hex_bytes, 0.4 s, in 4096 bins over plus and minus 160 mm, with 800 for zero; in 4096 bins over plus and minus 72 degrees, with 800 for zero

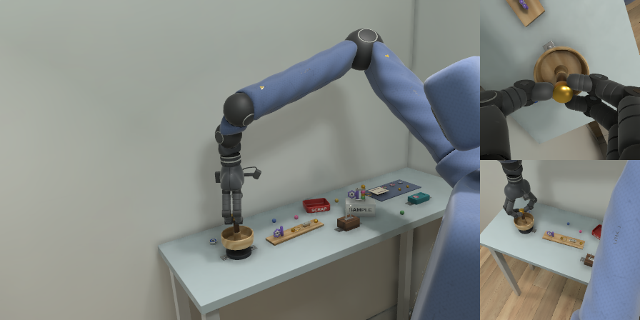R -57 541 1107, 0 100 -1, -11 -1 -99, 13, tips 0 -18 158, 15 18 159, -15 17 159. Camera 1505, -3 30 95, 100 8 0

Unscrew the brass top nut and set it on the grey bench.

7E080F7FD8047FB339FFD800800800800800800800800800
